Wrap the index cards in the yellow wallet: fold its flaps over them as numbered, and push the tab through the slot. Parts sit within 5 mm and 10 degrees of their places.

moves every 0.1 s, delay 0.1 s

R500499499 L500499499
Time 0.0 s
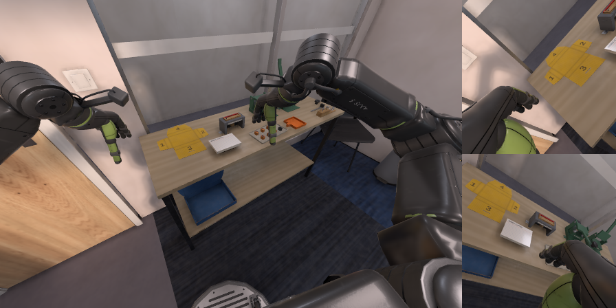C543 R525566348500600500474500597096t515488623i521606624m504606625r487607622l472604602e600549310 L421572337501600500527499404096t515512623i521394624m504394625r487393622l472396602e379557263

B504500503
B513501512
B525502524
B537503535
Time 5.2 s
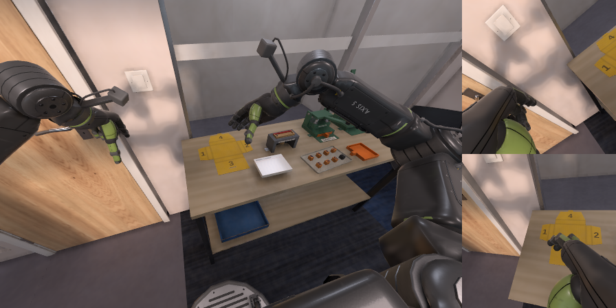C543 R501560336431559458481541589096t515463606i521630607m504630608r487630605l470623586e603555308 L421572337501600500527499404072t515512623i515395624m506456574r490460566l479461559e379557264

R479476492467514526500e503506497
R481474494463515525500e502507498
R485472498460515525500e502510498
R489470504456515525500e503509497
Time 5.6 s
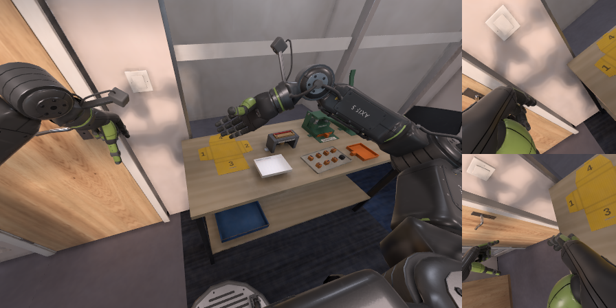C543 R491547334408502460475575561096t515463606i521630607m504630608r487630605l470623586e604558306 L420572337501600499527499404072t515512623i515395624m506456574r490460566l479461559e379557264

R493469511453514525500e503507497
R498472517450514525500
R503476523447513525500
R507479528445512525500
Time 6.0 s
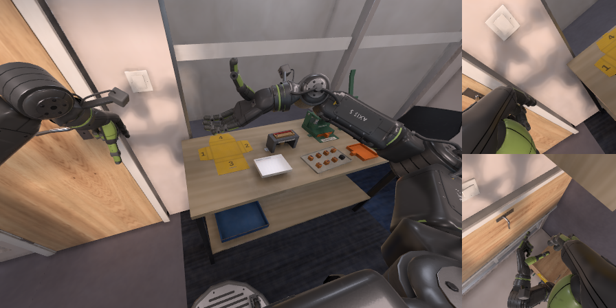C543 R490533344414449501449586505096t515463606i521630607m504630608r487631605l470623586e605562305 L421573337501600499527499404072t515512623i515395624m506456574r490460566l479461559e379557263

R512485533443511526500
R516493537442510527500
R519501540440509528500
R521509540441508529500
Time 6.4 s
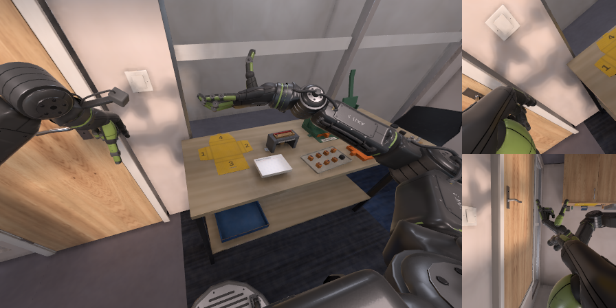C543 R498530363444447564417536457096t515463606i521630607m504630608r487631605l470623586e607565303 L421573337501600500527499404072t515512623i515395624m506456574r490460566l479461559e379557263

R524517540441508530500
R528522540442510533500
R532521540446514534500e502507497
R535519537454518531500e501502499
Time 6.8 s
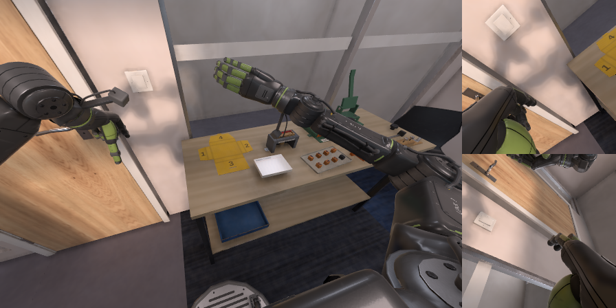C543 R514542384476506597416449482096t515463606i521630607m504630608r487631605l470623586e608568301 L420572337501600499527499404072t515512623i515395624m506456574r490460566l479461559e379557263

R537518531462520527500e499503500
R536523525465520525500e499503500
R534528518466520523500
R532532511467520521500
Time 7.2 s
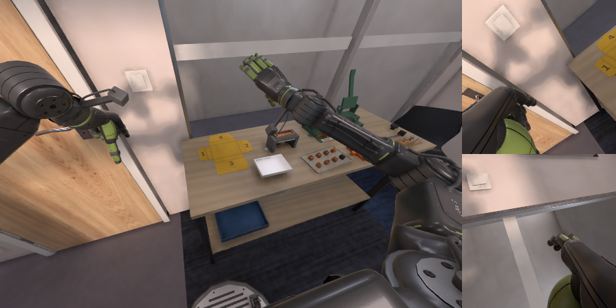C543 R529554394492547588440427533096t515463606i521630607m504630608r487631605l470623586e608569301 L421572337501600500527499404072t515512623i515395624m506456574r490460566l479461559e379557263

R528534503468519518500
R526535497469518515500
R526532493471516510500e500501500
R524528490474513505500e499501501
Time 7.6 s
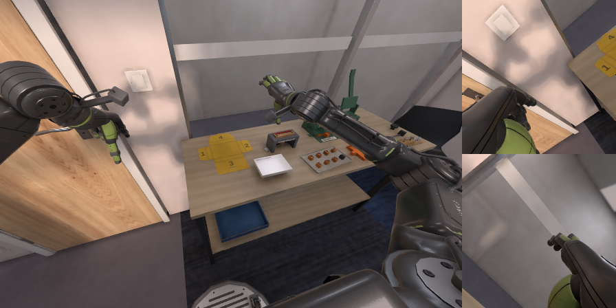C543 R543573392497584555475446581096t515463606i521630607m504630608r487631605l470623586e608569301 L421572337501600500527499404072t515512623i515395624m506456574r490460566l479461559e379557263

R521524487476508501500e498503501
R518518485479504498500e499500501
R513515483481501498500e499500501
R510512482482500498500e499501501
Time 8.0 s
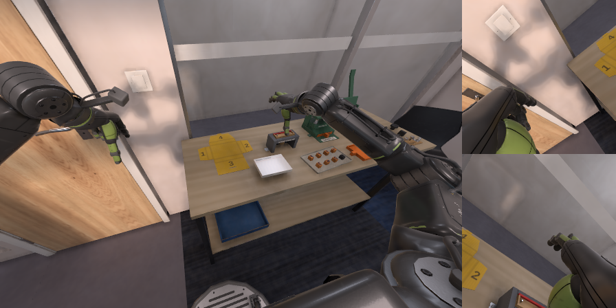C543 R550581385500596529480471594096t515463606i521630607m504630608r487631605l470623586e608570300 L421573337501600500527499404072t515512623i515395624m506456574r490460566l479461559e379557263

R508510481484498499500e499500501
R506507483486498499500e499501501
R504505485489498499500
R503502487491498500500
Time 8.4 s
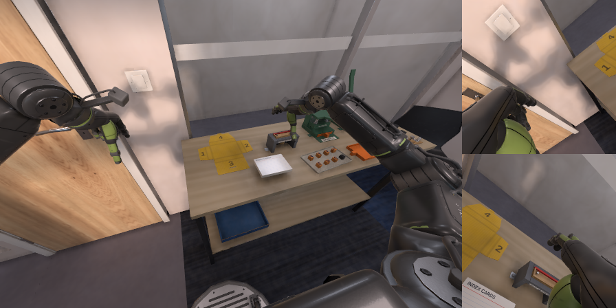C543 R553585377500600508477492597096t515463606i521630607m504630608r487631605l470623586e608570301 L420573337501600499527499404072t515512623i515395624m506456574r490460566l479461559e379557263

R503501489493498500500
R501500492495498500500
R500500496
R500499498
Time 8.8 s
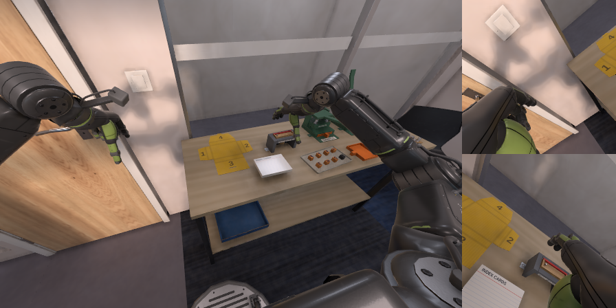C543 R553586374500600500474500597096t515463606i521630607m504630608r487631605l470623586e608569300 L420573337501600500527499404072t515512623i515395624m506456574r490460566l479461559e379557263

hold
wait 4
R499498498
hold
R499498498
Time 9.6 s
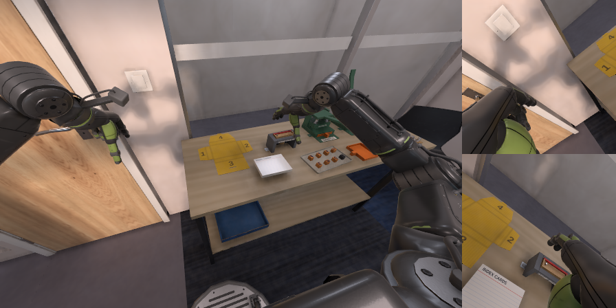C543 R553586373500600500474500597096t515463606i521630607m504630608r487631605l470623586e608569300 L420573337501600499527499404072t515512623i515395624m506456574r490460566l479461559e379557263

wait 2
L500500499
R500503499e498507502 L500504499e500505501
R500510499e498514502 L500510499e500512501
R500517498e498520501 L499517498e500519500
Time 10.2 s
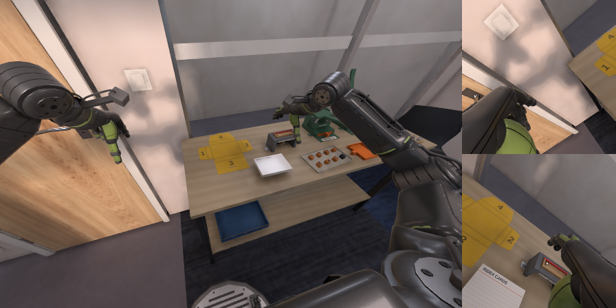C543 R553586373500600500474500597096t515463606i521630607m504630608r487631605l470623586e608569300 L421572337501600499527499404072t515512623i515394624m506456574r490460566l479461559e379557264

R499521499e499521500 L499521499e500521499
R499524499e500520499 L499524499e500522499
R500520499e500518500 L500520499e500520500
R500517499e500518501 L500517498e500518500
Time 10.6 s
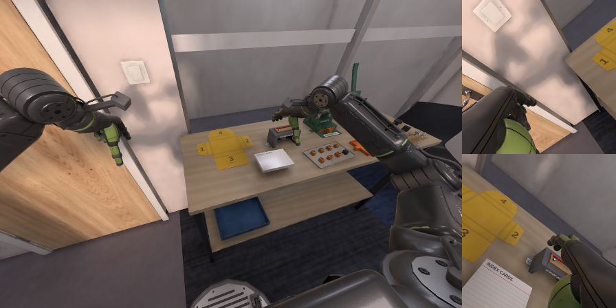C543 R553588373500600500474500597096t515463606i521630607m504630608r487631605l470623586e609570300 L421575337501600500527499404072t515512623i515394624m506456574r490460566l479461559e379558263

R500518498e499521501 L500519498e500520500
R500518498e499521501 L499519499e500520500
R499519499e499520501 L499519499e501521501
R499518499e499520501 L499518499e501520501
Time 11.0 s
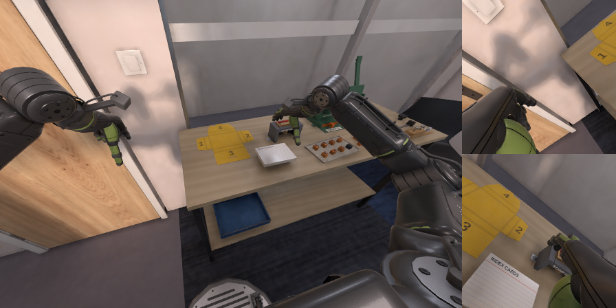C543 R553588373500600500474500597096t515463606i521630607m504630608r487631605l470623586e608570300 L420574337501600499527499404072t515512623i515394624m506456574r490460566l479461559e379558263

R499517499e499519501 L500518499e500519501
R500518499e499519501 L500518499e500519500
R500516499e499519501 L500516499e500518501
R500509499e498516503 L500509499e501514502
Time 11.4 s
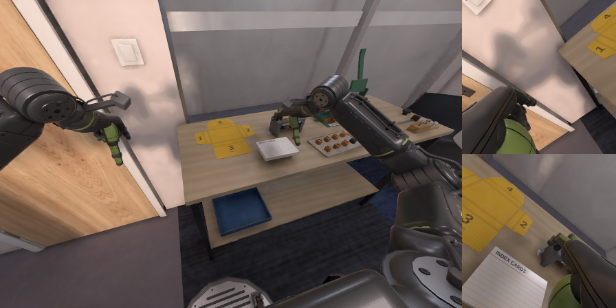C543 R553587374500600500474500597096t515463606i521630607m504630608r487631605l470623586e608570300 L420574338501600500527499404072t515512623i515394624m506456574r490460566l479461559e379558263

hold
hold
L499499499
hold
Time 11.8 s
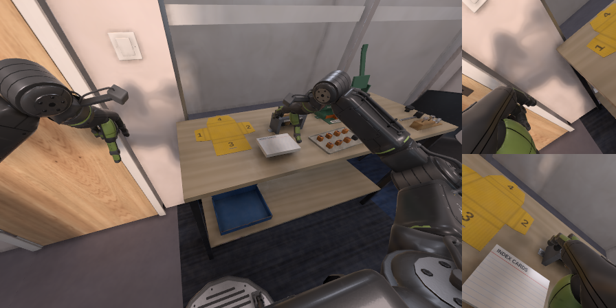C543 R553585374500600500474500597096t515463606i521630607m504630608r487631605l470623586e608569301 L420572338501600500527499404072t515512623i515394624m506456574r490460566l479461559e379557264

hold
Rt500506505i500491507m500491507r500492507l502495506 L510503503t500492502i500507502
Rt500510508i500493505m500494505r500494505l501497503 L520507508500501500500t500488501i500511501
Rt500508505i500496502m500498500r500495504l501498502 L530511513499502500500t500489501i500512501
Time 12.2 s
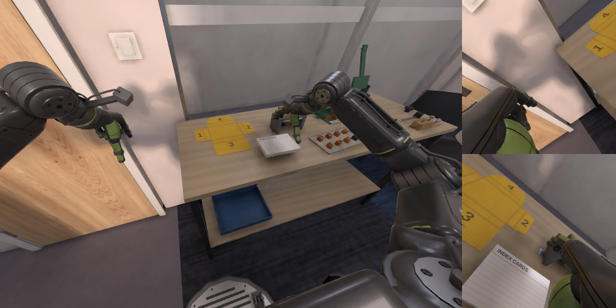C543 R553585374500600500474500597096t515468610i521624612m504625613r487625609l471618591e608569301 L425574339501600499526499404062t515505625i516401626m506456574r490460566l479461559e381557267

Rt500499500i500497503m500496503r500496503l500498502 L536513517499502500500t500490498i500512495
Rt500499501r500496504l500499501 L539515518500502500500t500490493i500512488
Rt500500502m500497504 L538515517500502500500t500488486i500513483
Rt500503502i500497502m500498502 L538514517500502500500t501489484i501510487
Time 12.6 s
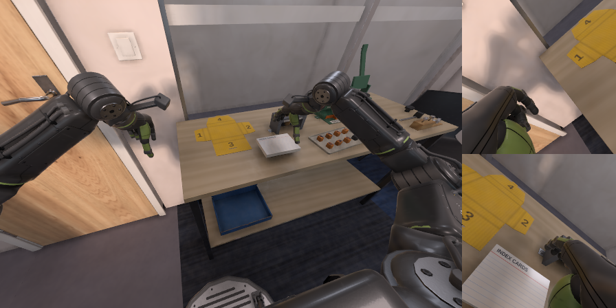C543 R553586373500600500474500597096t515470613i521621615m504621616r487621613l472616594e608569301 L441581347500600498523498403038t515490618i516419614m506456574r490460566l479461559e392560278

Rt500504502r500499500 L538514517500502499500t501489489i501508494e529502523
Rt500511505i500492504m500495502 L538515517500502499500t500495495i500503499e528503520
Rt500502501i500500501m500499500 L538514517500502500500t500497498i500503500e531503520
Ri500501499 L539515517500502500500t500499499i500502499e533504519
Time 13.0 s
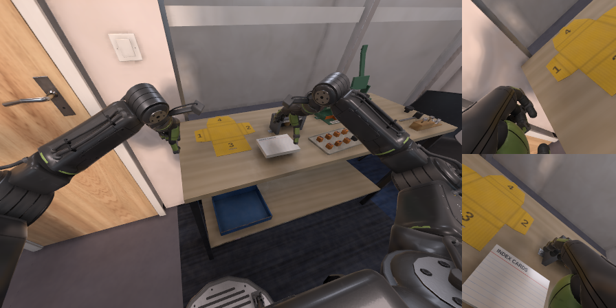C543 R553586373500600500474500597096t515478617i521616618m504618617r488620613l472616594e608570300 L459588355501600497520497402025t516481607i516426608m506456574r490460566l479461559e405562288

Rm500502500 L539514517500502500500t500493498i501507497m500500498r500499498l500500499
Ri500501499 L538514517500502499500t500498499i500503499m500500499r500499500l501500500
L537514517500502499500t501494499i501506499m500500498r500500498l500500498
L538514517500502500500t500502501i499496502m500500501r500500501l500500501
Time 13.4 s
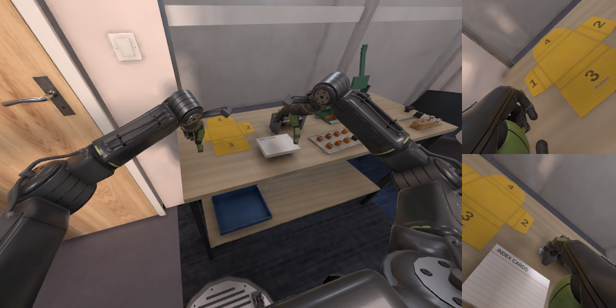C543 R553586373500600500474500597096t515475615i521619616m504620617r487620613l472616594e608570301 L476595363501600495517495402018t516477605i517432606m506456573r490459565l479461559e421563294

L539514517500502500500t500502501e540495511
L539515517500502500500e539484509
L537514517500502500500e540481506
L530515514e538487504
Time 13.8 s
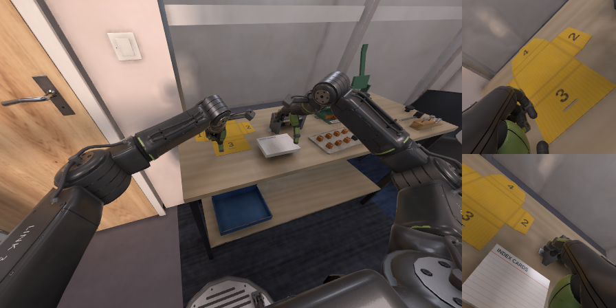C543 R553586373500600500474500597096t515475615i521619616m504620617r487620613l472616594e608569301 L493602371500600494514494401022t516479606i517427608m506456574r490460566l479461560e438558298

L522518510501501499500
L512519506
L505518502
L501514500
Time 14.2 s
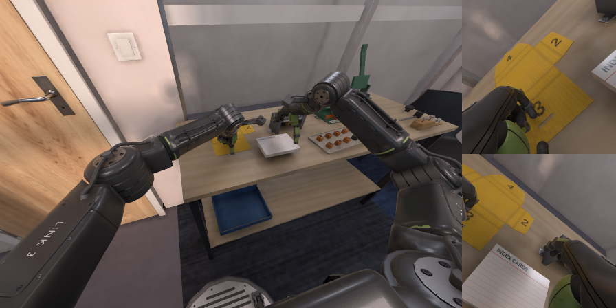C543 R553586373500600500474500597096t515475615i521619616m504620617r487620613l472616594e607569301 L500610374501600495513495401022t516479606i516427608m506456574r490460566l479461560e447560298

L499508499
L500506498
L500506498
L500506498
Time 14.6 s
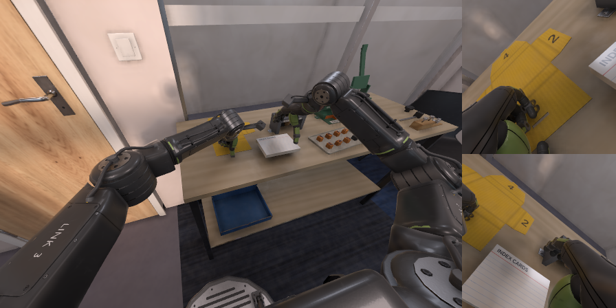C543 R553586373500600500474500597096t515475615i521619616m504620617r487620613l472616594e608570301 L500613375501600496514496401022t516479606i517428606m506456574r490460566l479461560e447562298

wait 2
Li499498503
hold
L500504496498500500500i499497504
L501502495498499500500
L501502492i499497504
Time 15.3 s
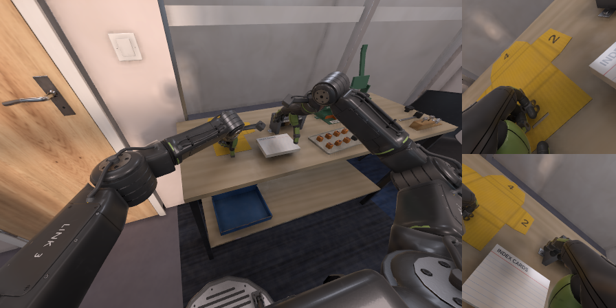C543 R553586374500600500474500597096t515475615i521619616m504620617r487620613l472616594e608570301 L500612375501600496514496401022t516479606i517428606m506456574r490460566l479461560e447561298

L501503489
L501504487
L500505485
L499505483i500501502
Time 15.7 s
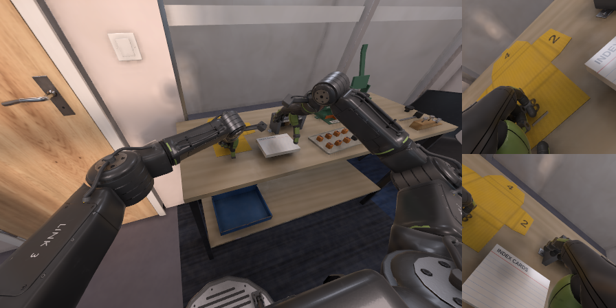C543 R553586373500600500474500597096t515475615i521619616m504620617r487620613l472616594e607570301 L500612372501600496515496401023t517479606i516425608m506456574r490460566l479461560e444562298

L498505482i500502502
L497505484
Li500502502
Li500502502
